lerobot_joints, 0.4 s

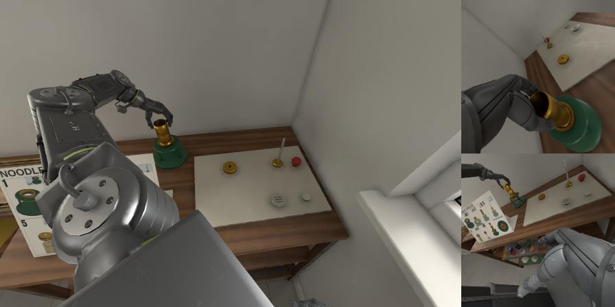R joints 7 47 -41 136 83 -67 40, 204 -27 1015, -79 44 -42, 60 70 -39, 81, tips 13 -10 103, 18 89 104, 3 89 105, -11 90 102, -24 88 86. L joints 104 99 -126 47 143 -70 -92, 277 708 1010, -1 0 -100, -91 42 0, 53, tips 14 -6 105, 18 -72 106, 4 -70 106, -10 -63 102, -23 -66 92. Torso joints 833. Base. Head 50 47. Camera 103 64 1502, 43 52 -74, 77 -64 0
{"right_j1.pos": 7.4, "right_j2.pos": 46.8, "right_j3.pos": -41.0, "right_j4.pos": 135.9, "right_j5.pos": 83.2, "right_j6.pos": -67.2, "right_j7.pos": 39.7, "right_grip.pos": 100, "right_thumb_x.pos": 12.6, "right_thumb_y.pos": -10.3, "right_thumb_z.pos": 103.3, "right_index_x.pos": 17.7, "right_index_y.pos": 89.0, "right_index_z.pos": 104.3, "right_middle_x.pos": 3.3, "right_middle_y.pos": 89.5, "right_middle_z.pos": 105.3, "right_ring_x.pos": -10.5, "right_ring_y.pos": 89.9, "right_ring_z.pos": 102.2, "right_little_x.pos": -23.6, "right_little_y.pos": 87.8, "right_little_z.pos": 85.8, "left_j1.pos": 104.0, "left_j2.pos": 98.9, "left_j3.pos": -126.0, "left_j4.pos": 46.8, "left_j5.pos": 142.8, "left_j6.pos": -69.5, "left_j7.pos": -91.6, "left_grip.pos": 65, "left_thumb_x.pos": 13.9, "left_thumb_y.pos": -6.2, "left_thumb_z.pos": 104.7, "left_index_x.pos": 18.0, "left_index_y.pos": -72.1, "left_index_z.pos": 105.6, "left_middle_x.pos": 3.8, "left_middle_y.pos": -70.5, "left_middle_z.pos": 106.2, "left_ring_x.pos": -10.4, "left_ring_y.pos": -62.6, "left_ring_z.pos": 101.8, "left_little_x.pos": -23.3, "left_little_y.pos": -66.0, "left_little_z.pos": 92.0, "t1.pos": 832.6, "forward.pos": 0.0, "left.pos": 0.0, "turn_left.pos": 0.0, "pan.pos": 50.4, "tilt.pos": 47.2}

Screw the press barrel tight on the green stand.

{"right_j1.pos": 7.5, "right_j2.pos": 46.7, "right_j3.pos": -41.0, "right_j4.pos": 135.8, "right_j5.pos": 83.3, "right_j6.pos": -67.2, "right_j7.pos": 39.6, "right_grip.pos": 100, "right_thumb_x.pos": 12.5, "right_thumb_y.pos": -10.3, "right_thumb_z.pos": 103.3, "right_index_x.pos": 17.8, "right_index_y.pos": 89.0, "right_index_z.pos": 104.3, "right_middle_x.pos": 3.3, "right_middle_y.pos": 89.5, "right_middle_z.pos": 105.3, "right_ring_x.pos": -10.6, "right_ring_y.pos": 89.9, "right_ring_z.pos": 102.2, "right_little_x.pos": -23.7, "right_little_y.pos": 87.8, "right_little_z.pos": 85.8, "left_j1.pos": 78.9, "left_j2.pos": 112.8, "left_j3.pos": -104.4, "left_j4.pos": 80.9, "left_j5.pos": 110.6, "left_j6.pos": -30.6, "left_j7.pos": -18.9, "left_grip.pos": 76, "left_thumb_x.pos": 13.0, "left_thumb_y.pos": -2.2, "left_thumb_z.pos": 104.7, "left_index_x.pos": 18.0, "left_index_y.pos": -75.9, "left_index_z.pos": 105.6, "left_middle_x.pos": 3.8, "left_middle_y.pos": -75.8, "left_middle_z.pos": 105.2, "left_ring_x.pos": -10.4, "left_ring_y.pos": -75.6, "left_ring_z.pos": 101.9, "left_little_x.pos": -23.0, "left_little_y.pos": -76.1, "left_little_z.pos": 91.1, "t1.pos": 832.6, "forward.pos": -0.1, "left.pos": -0.1, "turn_left.pos": 0.0, "pan.pos": 50.3, "tilt.pos": 47.1}
